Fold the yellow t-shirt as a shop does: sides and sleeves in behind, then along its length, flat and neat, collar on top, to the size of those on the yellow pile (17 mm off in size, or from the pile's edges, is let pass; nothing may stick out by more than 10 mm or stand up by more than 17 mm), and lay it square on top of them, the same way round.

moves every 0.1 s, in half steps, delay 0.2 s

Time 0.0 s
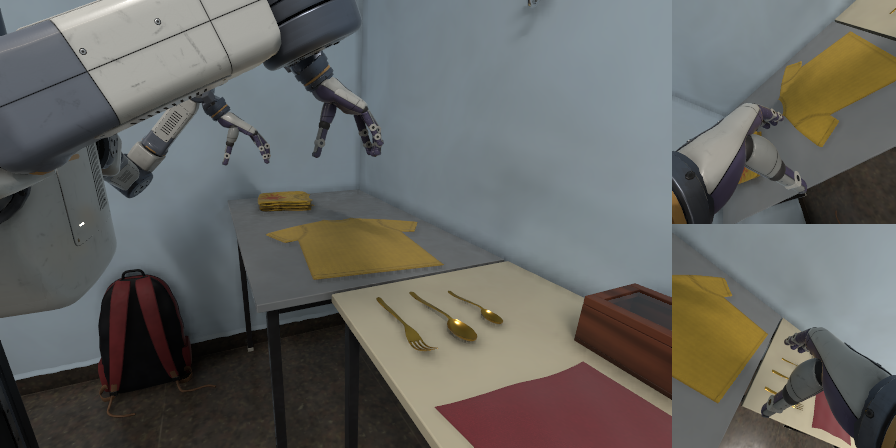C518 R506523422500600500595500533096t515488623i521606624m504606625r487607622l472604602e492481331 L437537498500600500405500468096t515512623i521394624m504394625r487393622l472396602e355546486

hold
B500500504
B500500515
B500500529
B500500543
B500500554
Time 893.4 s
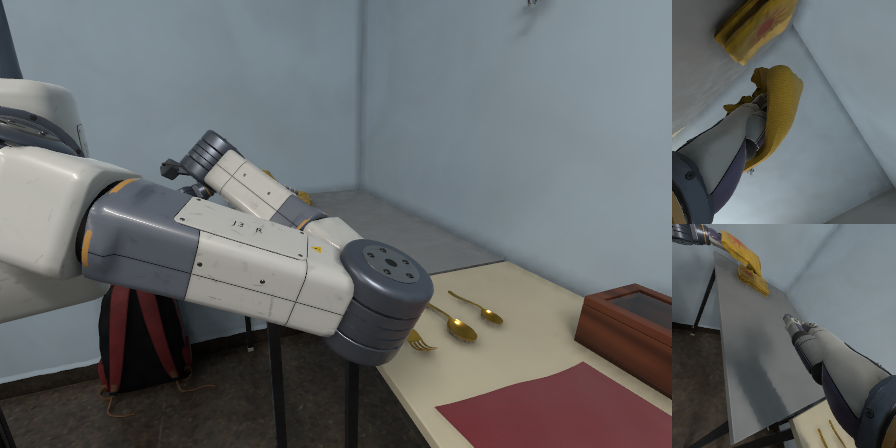C518 R463560415508595531525468591028t555604574i526641600m504653602r482644598l460623585e510550323 L415544555543412521421452462029t555396574i527357597m505347602r482356597l460377585e332574463

R500514500e503506502 L500498500e492506504
R500520500e502520501 Le492512504
R500528500e500528500 Le491516506
R500534500e500534500 Le490520507
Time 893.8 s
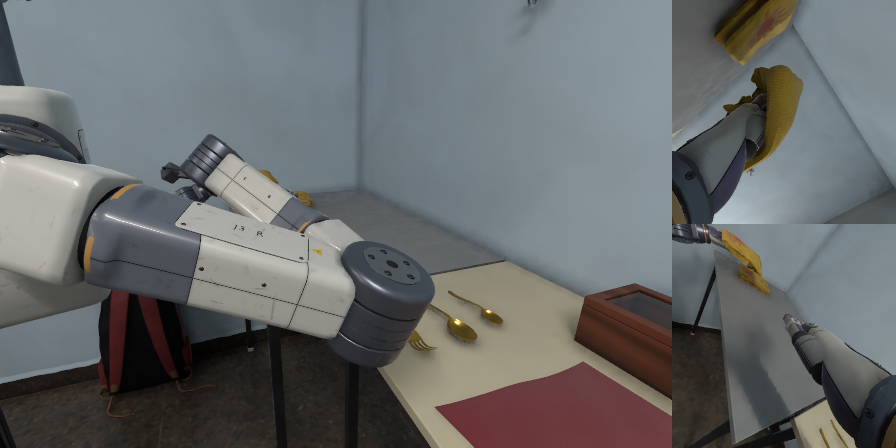C518 R463562415508595531525468591028t555604574i526641600m504653602r482644598l460623585e511552323 L415544555543412521421452462029t555396574i527357597m505347602r482356597l460377585e331575464

R500536500e500538500 Le490522507
R500538500e499538502 Le491522508
R500538500e500538500 Le490522510
R500538500e500538500 Le491520508
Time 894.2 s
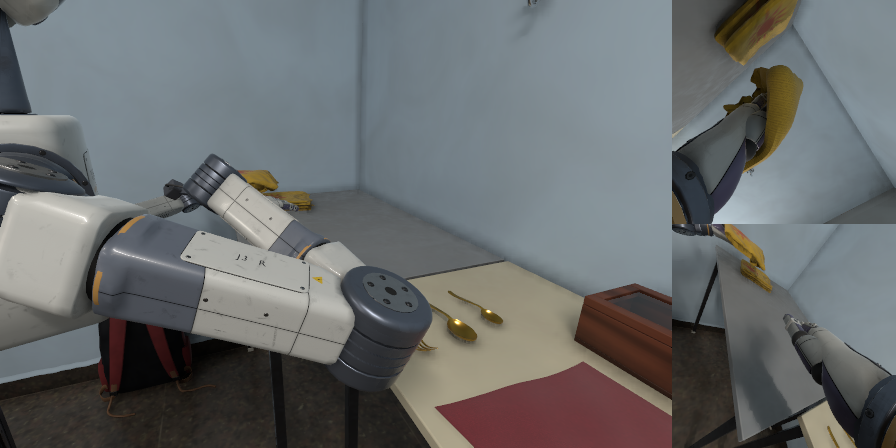C518 R463570415508595531525468591028t555604574i526641600m504653602r482644598l460623585e510559323 L415543555543412521421452462029t555396574i527357597m505347602r482356597l460377585e329580466

R500532500e500534500 Le491518508
R500528500e500528500 Le492516507
R500522500e500522500 Le495512506
R500514500e500514500 L500500500
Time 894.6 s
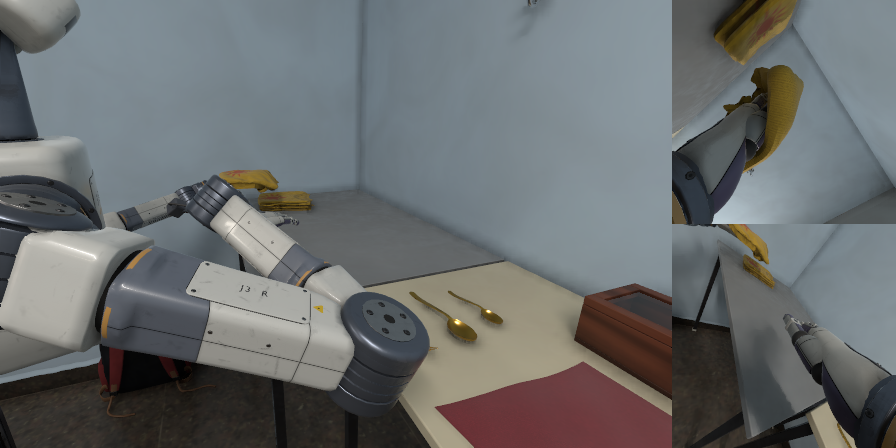C518 R463577415508595531525468591028t555604574i526641600m504653602r482644598l460623585e510565323 L415543555543412521421452462029t555396574i527357597m505347602r482356597l460377585e327583467

R500508500e500508500
hold
hold
hold
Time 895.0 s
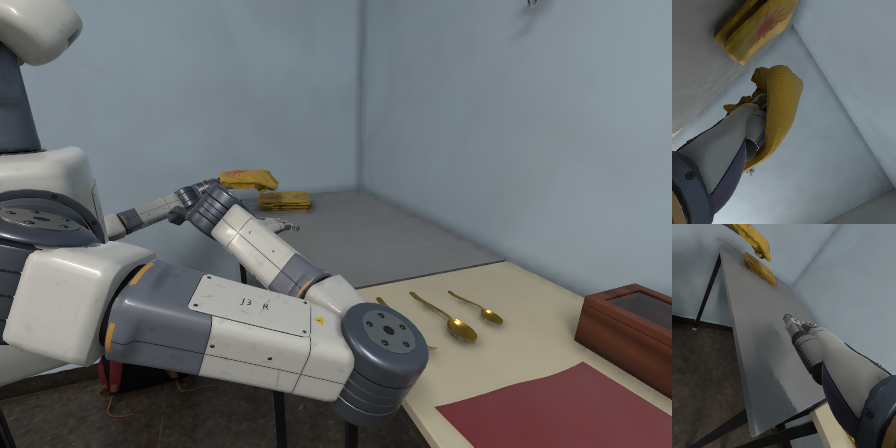C518 R463580415508595531525468591028t555604574i526641600m504653602r482644598l460623585e511569323 L415543555543412521421452462029t555396574i527357597m505347602r482356597l460377585e327585468

hold
L497500500
L493500502500498500500 B500500498
L485500504 B500500495
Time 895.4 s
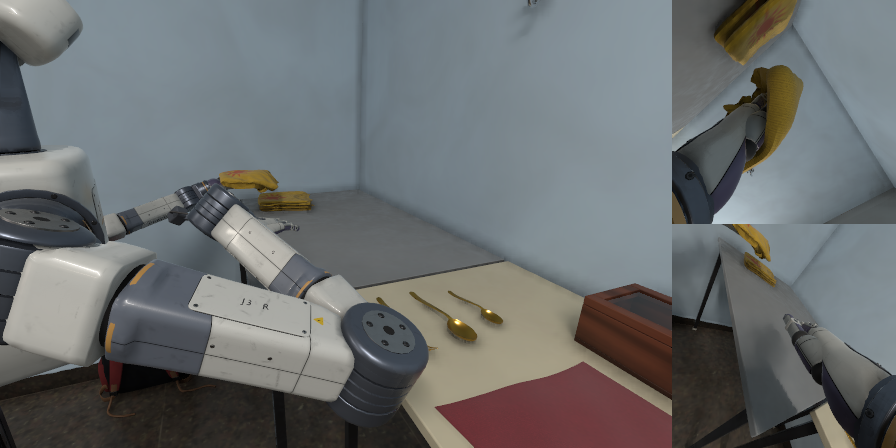C518 R463580415508595531525468591028t555604574i526641600m504653602r482644598l460623585e511569323 L414543555543412521421452462029t555396574i527357597m505347602r482356597l460377585e326585468

L478500503500496500500 B500500492
L469498504500494500500 B500500490
L462500504500494500500 B500500487
L454500505500494500500 B500500485
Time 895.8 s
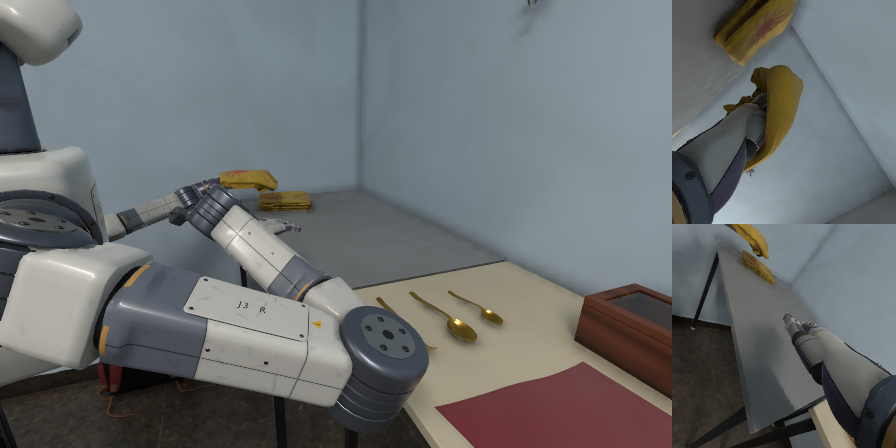C518 R464580413509595531527468591028t555604574i526641600m504653602r482644598l460623585e510569320 L414543555543412521421452461029t555396574i527357597m505347602r482356597l460377585e327585468

L451500505500494500500 B500500483
L445500506501492498500 B500500482
L442500507501492498500 B500500480
L437500507500492500500 B500500478
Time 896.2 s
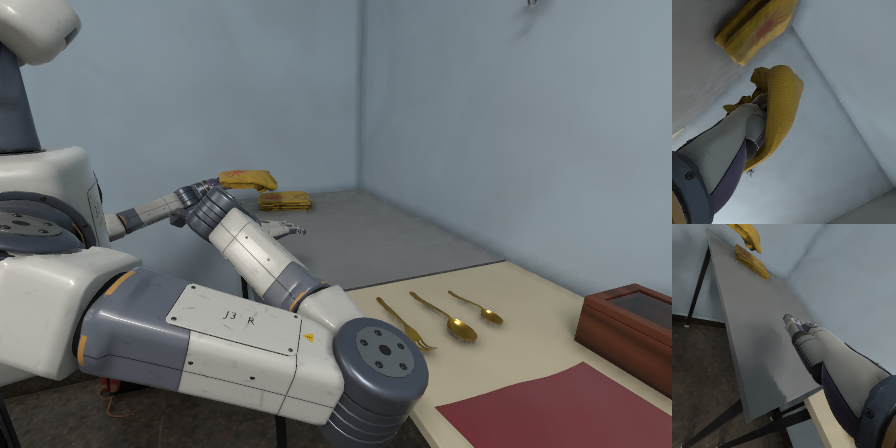C518 R467580409510595530531468589028t555604574i526641600m504653602r482644598l460623585e508569314 L414544555543412521421452461029t555396574i527357597m505347602r482356597l460377585e327585467

L434498508500490500500 B500500478
L432498506498490499500 B500500478
L434500508498490499500e470496477 B500500477
L434500508501490498500e470496477 B500500477
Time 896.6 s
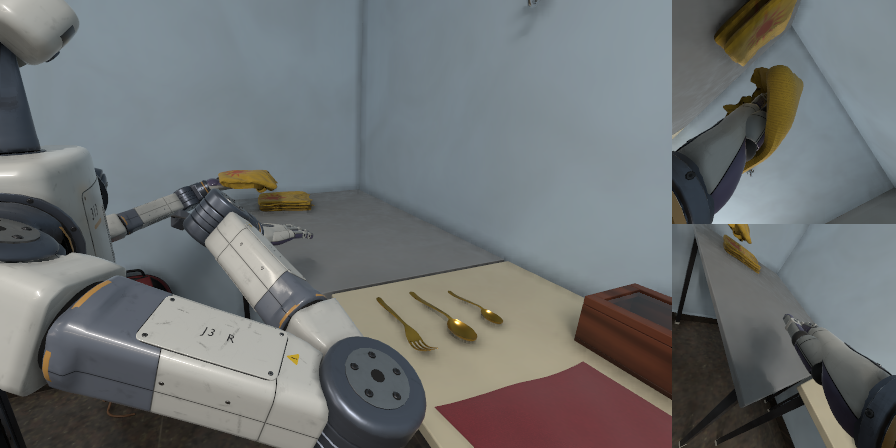C518 R471580403512595530537468587028t555604574i526641600m504653602r482644598l460623585e505569306 L414544555543412522421452461029t555396574i527357597m505347602r482356597l460377585e329585466

L434500508501490498500e474498478 B500500478
L436500509500490500500e475500476 B500500479
L441498508500492500500 B500500480
R498500499 L445500506500492500500 B500500481
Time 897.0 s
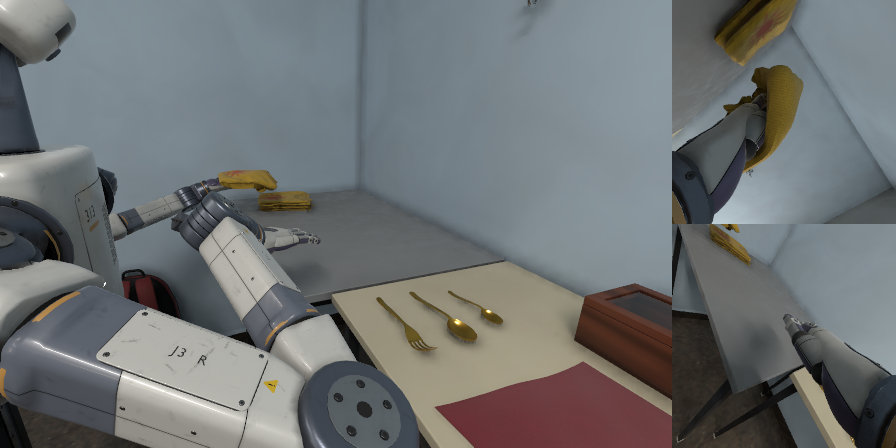C518 R474580397514595529543468584028t555604574i526641600m504653602r482644598l460623585e502569297 L413544555543412521421452461029t555396574i527357597m505347602r482356597l460377585e330584465

L451500505500492500500 B500500483
L456498505501494498500 B500500485
L462500504501496498500 B500500487
L469500504500496500500 B500500489
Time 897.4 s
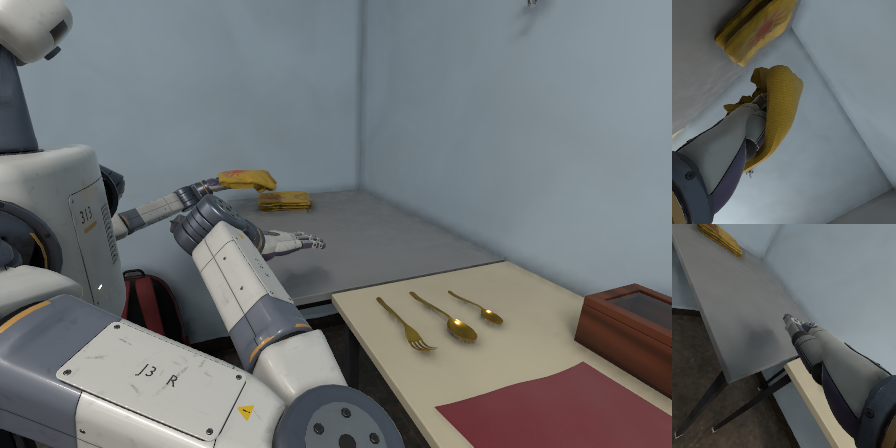C518 R476580393516595528547468582028t555604574i526641600m504653602r482644598l460623585e499569292 L413543555543412522422452461029t555396574i527357597m505347602r482356597l460377585e331584464

L478500503500496500500 B500500492
L486500502 B500500495
L492500501
hold
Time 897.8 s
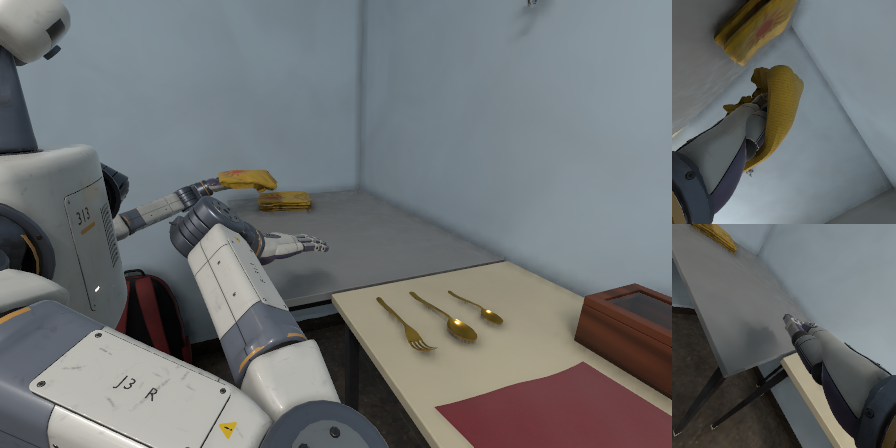C518 R477580390516595527550468581028t555604574i526641600m504653602r482644598l460623585e497569288 L414544555543412521421452461029t555396574i527357597m505347602r482356597l460377585e333584463

hold
hold
hold
hold
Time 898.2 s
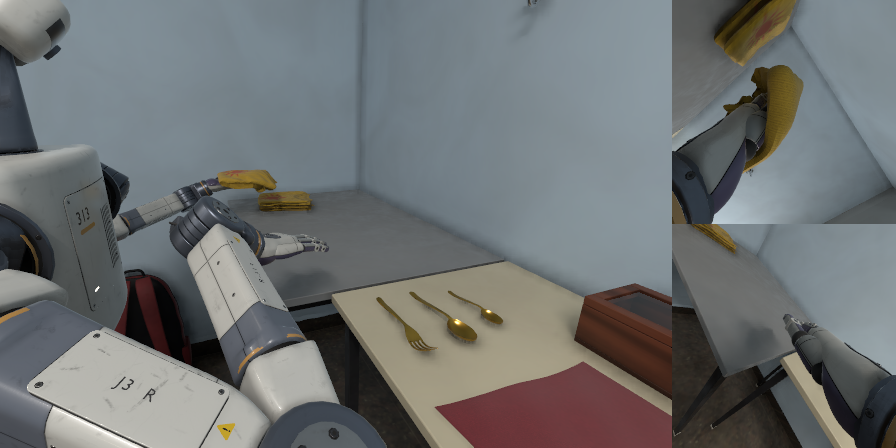C518 R477580390517595527550468581028t555604574i526641600m504653602r482644598l460623585e497569288 L413544555543412521421452461029t555396574i527357597m505347602r482356597l460377585e333584463

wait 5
L511498516
L520498530499500502500
L528498536498502503500
L526500535
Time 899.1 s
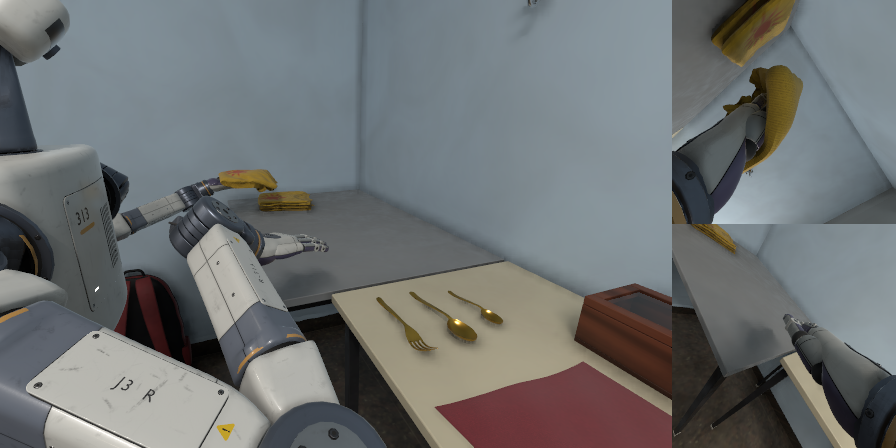C518 R477580390517595527550468581028t555604574i526641600m504653602r482644598l460623585e497569288 L415543558543412521421452461029t555396574i527357597m505347602r482356597l460377585e335583466

L525498534499502502500
L525498534
L526498532498500503500
L527498531498500503500
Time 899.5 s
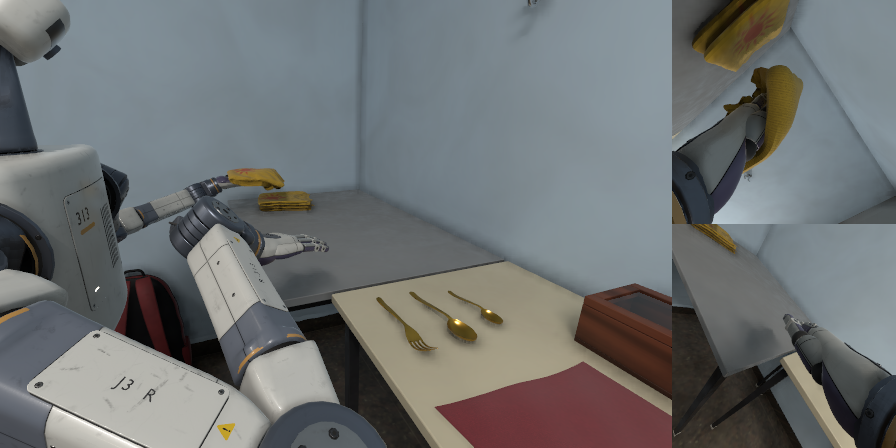C518 R477580390517595527550468581028t555604574i526641600m504653602r482644598l460623585e497569288 L420543565545413521422450463029t555396574i527357597m505347602r482356597l460377585e339581471

L525498529498502503500
L527498528498502503500
L526498525499502504500
L526498525499500504500
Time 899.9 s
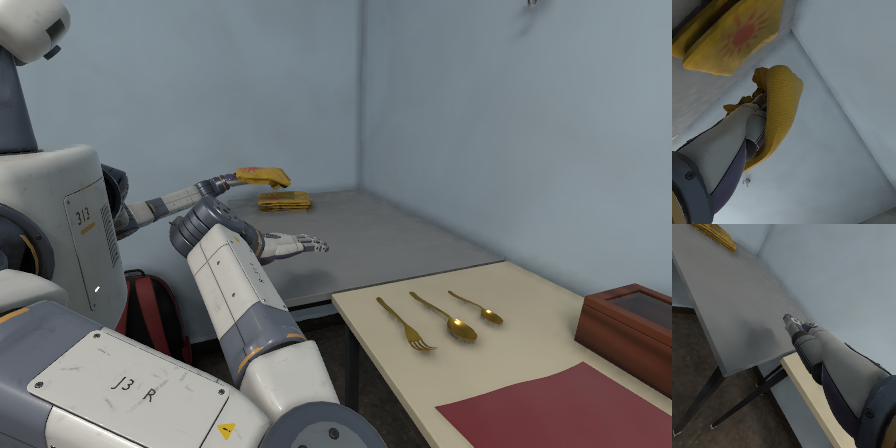C518 R477580390517595527550468581028t555604574i526641600m504653602r482644598l460623585e497569288 L426543572547414522422448464029t555396574i527357597m505347602r482356597l460377585e345577477

L527498523498500503500
L527500521498502503500
L527502521496502505500
L527502521e523474520
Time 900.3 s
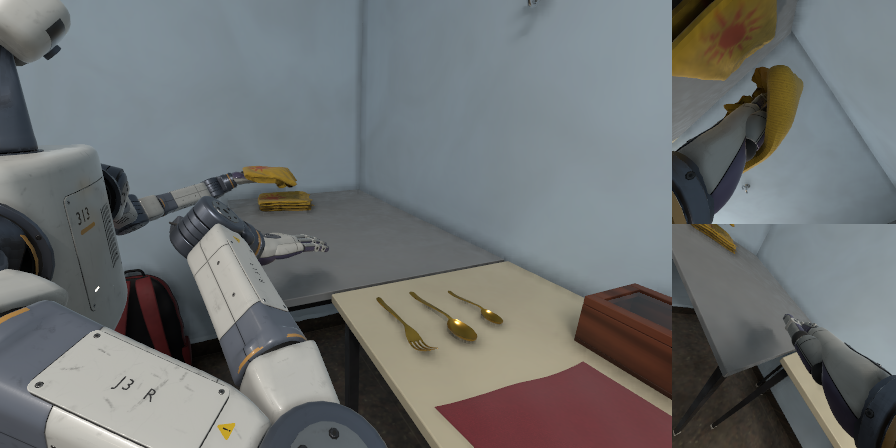C518 R477580390517595527550468581028t555604574i526641600m504653602r482644598l460623585e497569288 L432543577549416522423446465029t555396574i527357597m505347602r482356597l460377585e351573482

L527502521498500503500e526476519
L527502521498502506500
L527504521498502506500
L527506521496500505500
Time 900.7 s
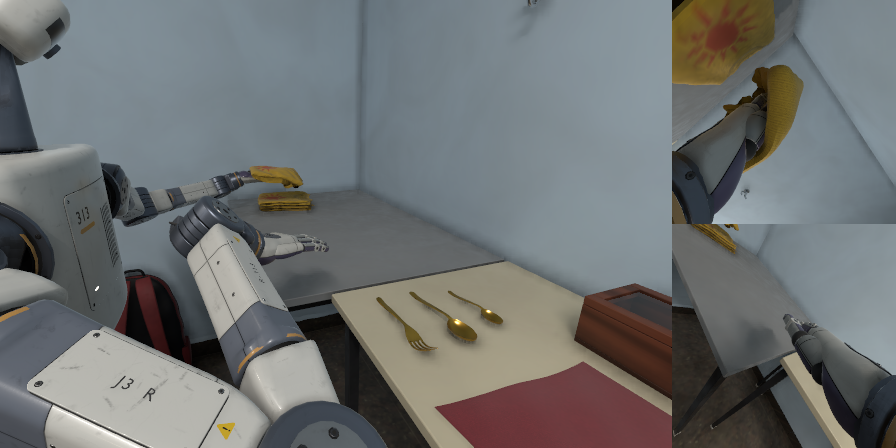C518 R477580390517595527550468581028t555604574i526641600m504653602r482644598l460623585e497569288 L438543582553418523425443467029t555396574i527357597m505347602r482356597l460377585e358567487

L527506518496500505500
L527508518498502506500
L527508518498502506500
L527508518498500506500
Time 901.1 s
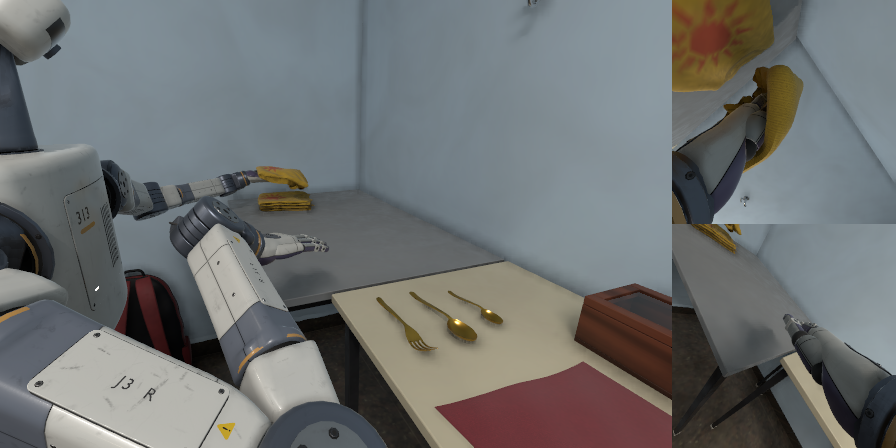C518 R477580390517595527550468581028t555604574i526641600m504653602r482644598l460623585e497569288 L444545586556421524427439469029t555396574i527357597m505347602r482356597l460377585e365564490

L528508516498500506500
L528508513496500505500
L529510512496502505500
L527510511496502505500
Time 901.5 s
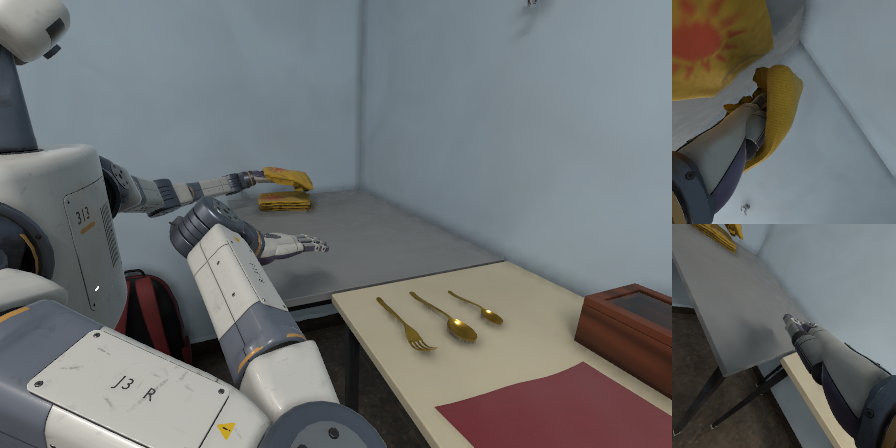C518 R477580390517595527550468581028t555604574i526641600m504653602r482644598l460623585e497569288 L450547590559423525429436470029t555396574i527357597m505347602r482356597l460377585e374563492

L517504508
L506502502
hold
hold
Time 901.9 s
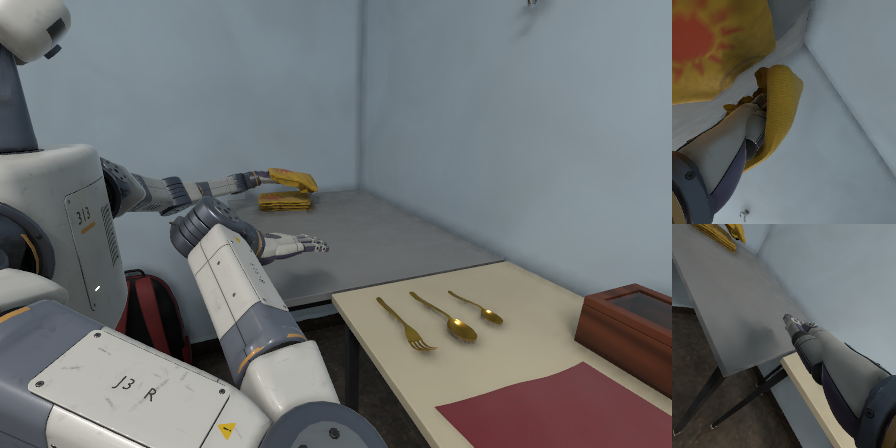C518 R477580390517595527550468581028t555604574i526641600m504653602r482644598l460623585e497569288 L454548591561425525430434472029t555396574i527357597m505347602r482356597l460377585e379562493

hold
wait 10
L502506501
L504514501
L504518501500500503500
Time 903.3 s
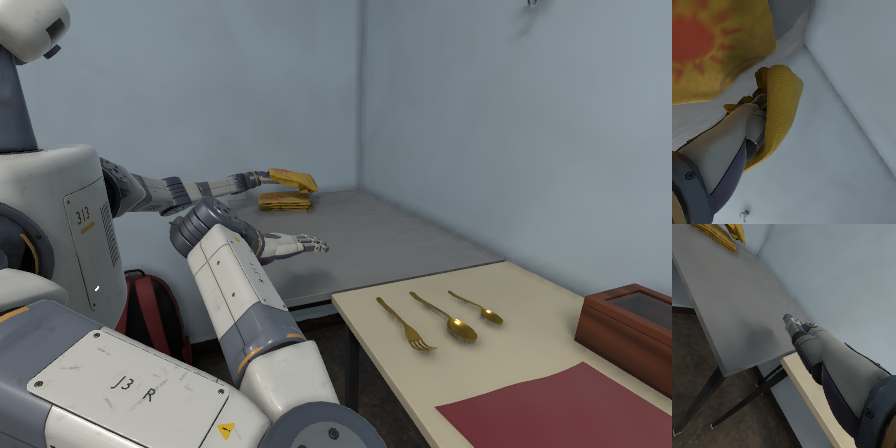C518 R477580390517595527550468581028t555604574i526641600m504653602r482644598l460623585e497569288 L454549591561425526430434471029t555396574i527357597m505347602r482356597l460377585e380562493

L503518500
L501516498
L502514501
L502514501499500502500
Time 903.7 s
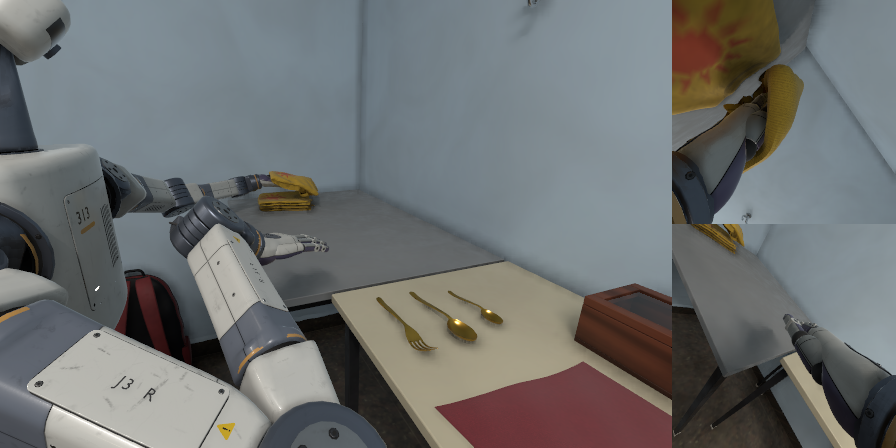C518 R477580390517595527550468581028t555604574i526641600m504653602r482644598l460623585e497569288 L455553591562426525431433471029t555396574i527357597m505347602r482356597l460377585e382564493

L502512501
L497510500499500502500
L497508500499500502500
L496506499499500502500
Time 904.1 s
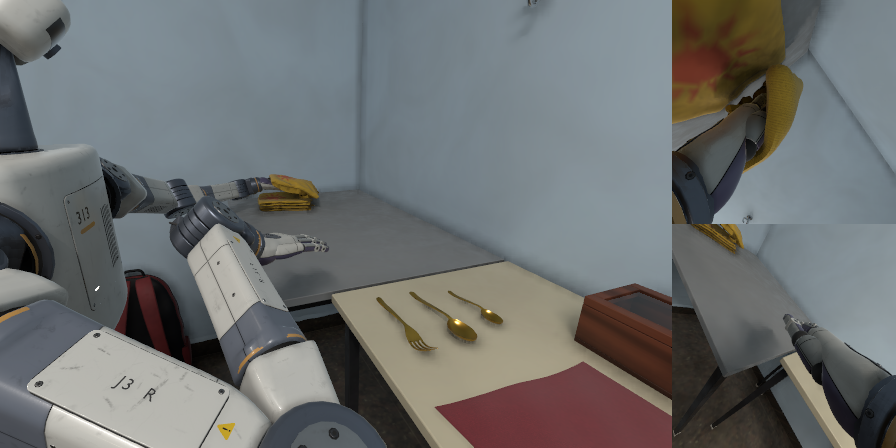C518 R477580390517595527550468581028t555604574i526641600m504653602r482644598l460623585e497569288 L455556591563426526432432472029t555396574i527357597m505347602r482356597l460377585e383564493

L491506498499500504500
L490506497
L490504500498500503500
L493504500498500503500
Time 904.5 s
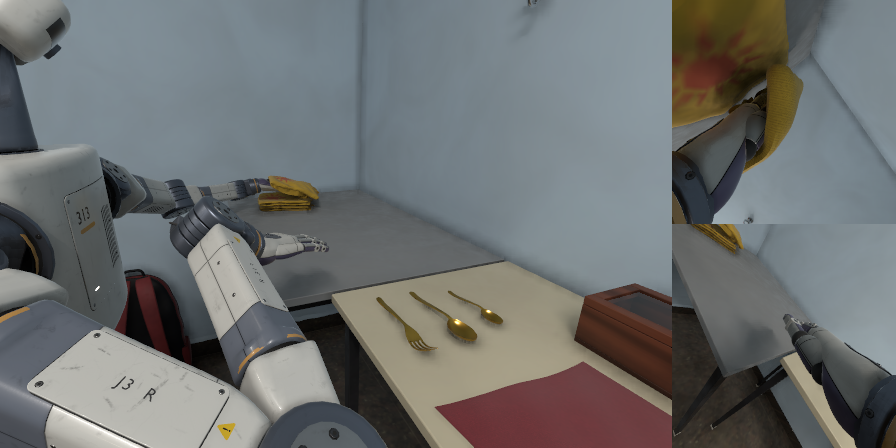C518 R477580390517595527550468581028t555604574i526641600m504653602r482644598l460623585e497569288 L453557591564428526434431472029t555396574i527357597m505347602r482356597l460377585e380564492

L491504498499500504500
L491504498499500504500
L490502500498500503500
L491502498498500503500
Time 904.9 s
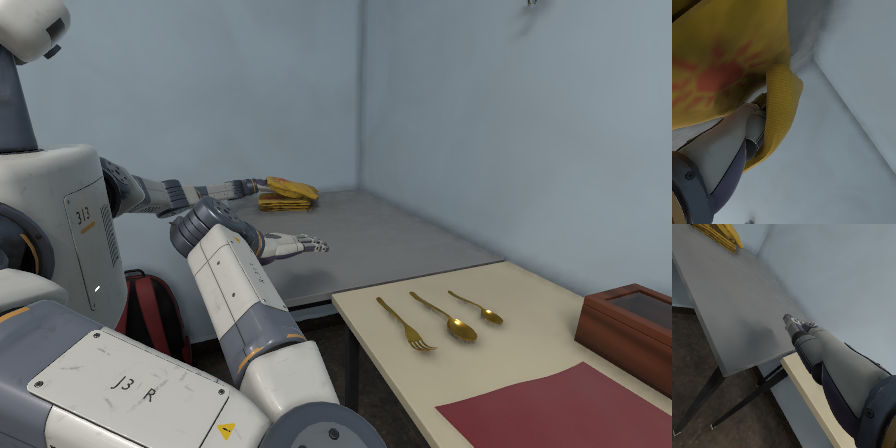C518 R477580390517595527550468581028t555604574i526641600m504653602r482644598l460623585e497569288 L452558591566430527436428473029t555396574i527357597m505347602r482356597l460377585e377564492

L491502498499500504500
L490500500499500504500
L490500500498500506500
hold
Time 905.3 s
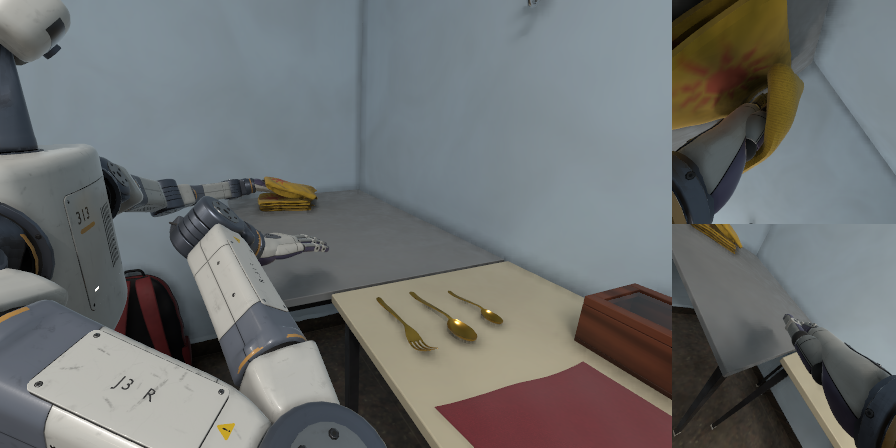C518 R477580390517595527550468581028t555604574i526641600m504653602r482644598l460623585e497569288 L450559591568432528438426474029t555396574i527357597m505347602r482356597l460377585e374563492

hold
L500500500
hold
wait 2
L500498500498500503500
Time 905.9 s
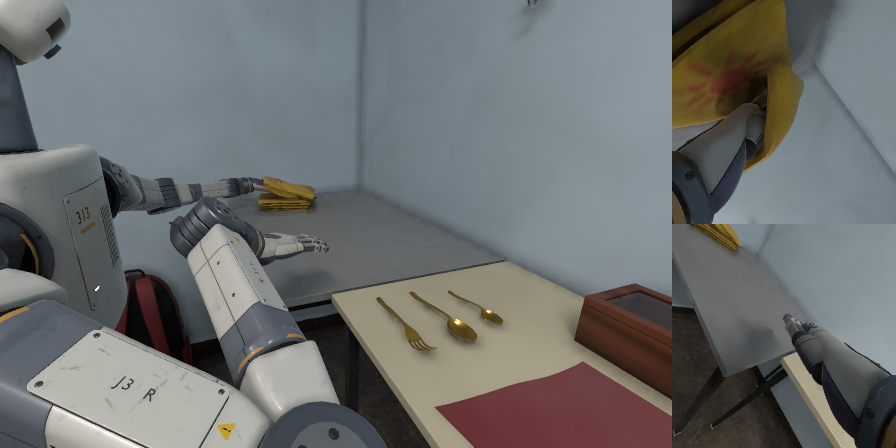C518 R477580390517595527550468581028t555604574i526641600m504653602r482644598l460623585e497569288 L449559591569434529439425475029t555396574i527357597m505347602r482356597l460377585e372562492

L498498499498500506500
L497498500497500508500
L499498502496500509500
L500496503496500509500
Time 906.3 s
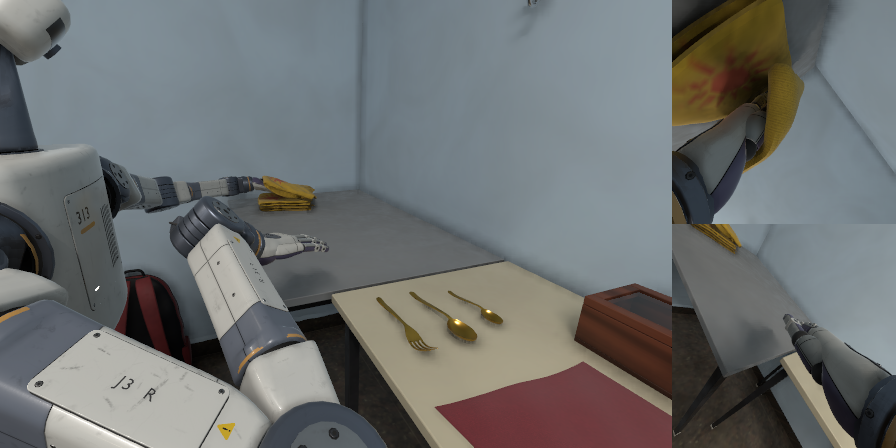C518 R477580390517595527550468581028t555604574i526641600m504653602r482644598l460623585e497569288 L449559591572437530442422476029t555396574i527357597m505347602r482356597l460377585e371560493

L500496500497500508500
L502494501497500508500
L502496501497500510500
L503496502497500510500
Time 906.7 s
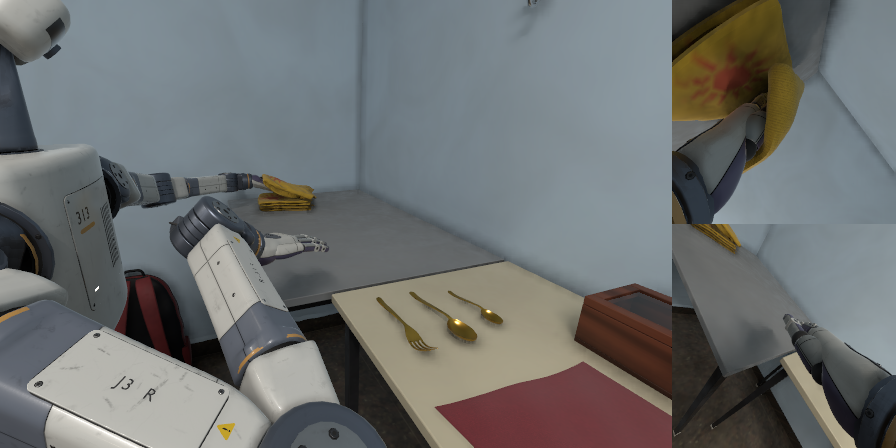C518 R477580390517595527550468581028t555604574i526641600m504653602r482644598l460623585e497569288 L449558591575442532447418478029t555396574i527357597m505347602r482356597l460377585e369557493

L503496502496500509500
L503494502496500509500
L504496501494500511500
L506496502494500511500
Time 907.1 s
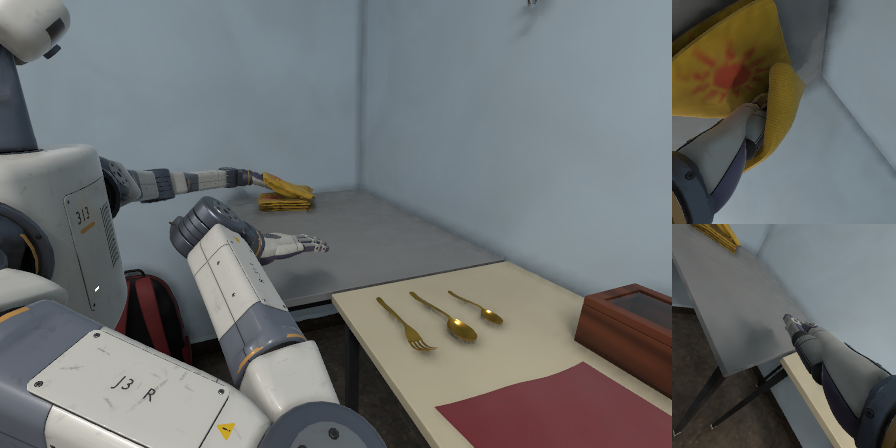C518 R477580390517595527550468581028t555604574i526641600m504653602r482644598l460623585e497569288 L450558592579449533453414480029t555396574i527357597m505347602r482356597l460377585e369554494

L505496504497500510500
L505496504497500510500
L505496504494500511500
L506496502494500511500
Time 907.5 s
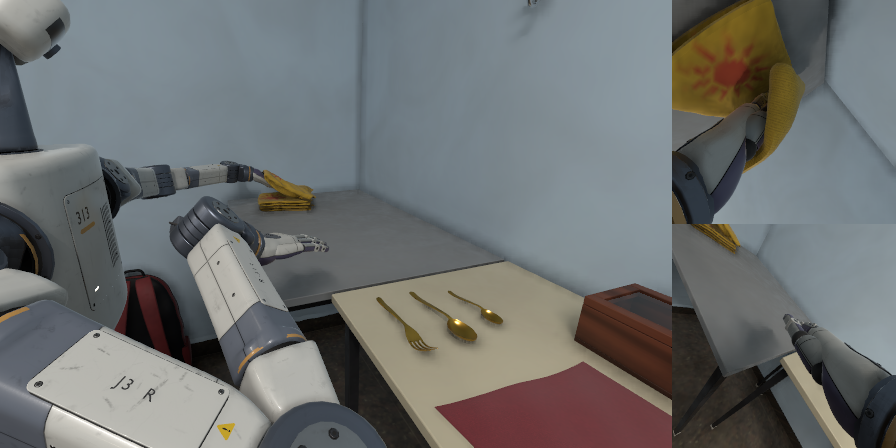C518 R477580390517595527550468581028t555604574i526641600m504653602r482644598l460623585e497569288 L451557593583456535460410483029t555396574i527357597m505347602r482356597l460377585e370551495

L508496503497500510500
L505498504498500506500
hold
L500500500499500502500
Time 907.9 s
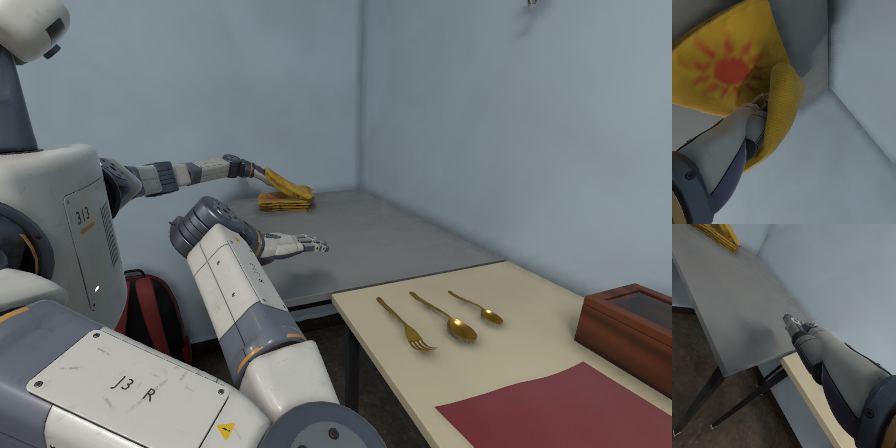C518 R477580390517595527550468581028t555604574i526641600m504653602r482644598l460623585e497569288 L452557593586463536466407486029t555396574i527357597m505347602r482356597l460377585e372550495

hold
hold
hold
L500498500500500503500
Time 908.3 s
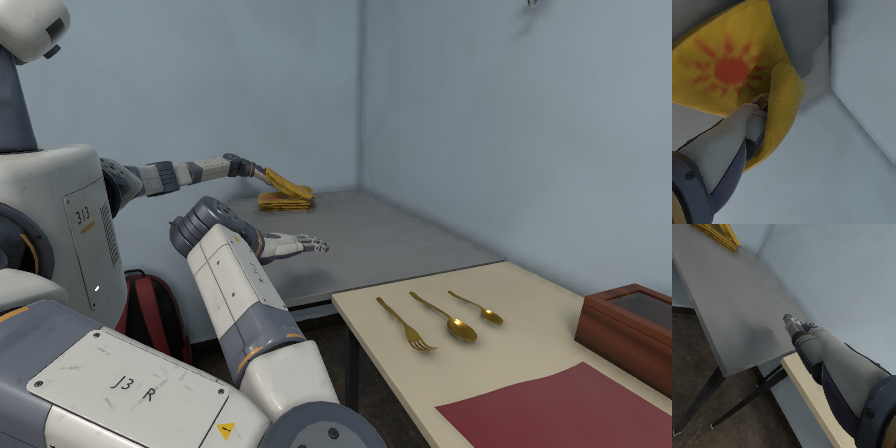C518 R477580390517595527550468581028t555604574i526641600m504653602r482644598l460623585e497569288 L453557593586464536466407486029t555396574i527357597m505347602r482356597l460377585e372550495

L502496501498500506500
L502496501497500508500
L502498501496500509500
L502498501496500509500
L503496502497500508500
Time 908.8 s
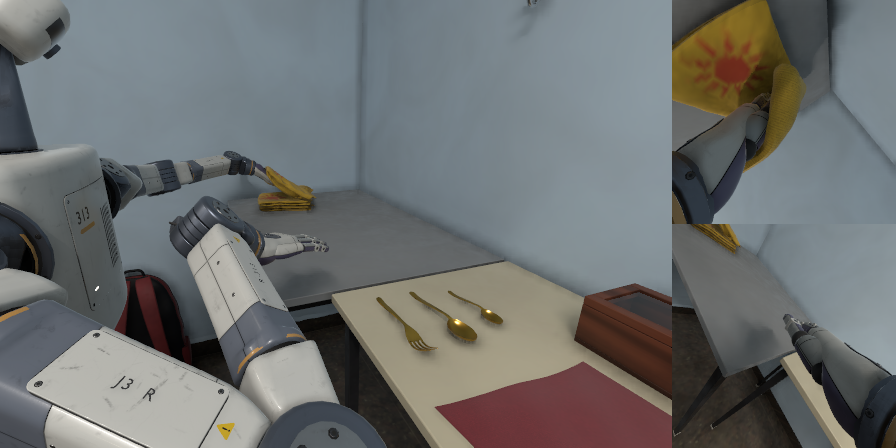C518 R477580390517595527550468581028t555604574i526641600m504653602r482644598l460623585e497569288 L453556594587467536470406487029t555396574i527357597m505347602r482356597l460377585e373549495

L503498502497500508500
L503498502497500508500
L502498501497500508500
L503498500497500508500
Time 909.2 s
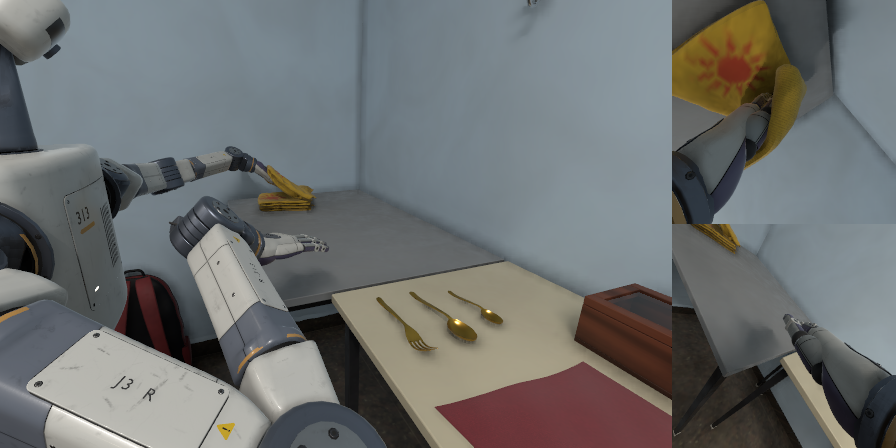C518 R477580390517595527550468581028t555604574i526641600m504653602r482644598l460623585e497569288 L453556594589474537476403490029t555396574i527357597m505347602r482356597l460377585e376547496

L502498501496500509500
L503498502497500508500
L503498502497500508500
L503498502497500508500
